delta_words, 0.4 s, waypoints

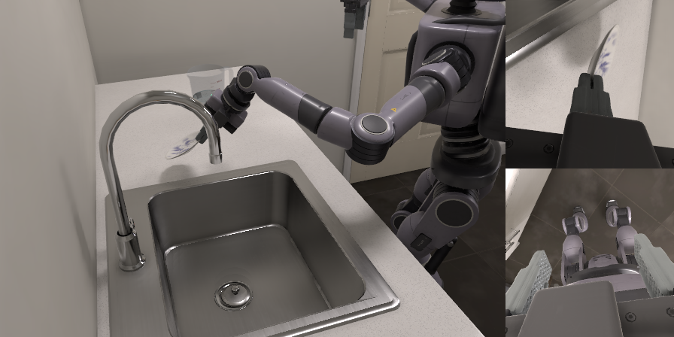R 295 366 1337, 0 100 0, 47 0 88, 94. L -139 520 967, -63 76 14, -74 -65 16, 1. Camera 1549, -1 54 84, 100 3 0

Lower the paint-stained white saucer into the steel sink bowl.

R right 0 tipaway 0 L right 26 down 10 near 94 ccw 1 tipright 1 close 1
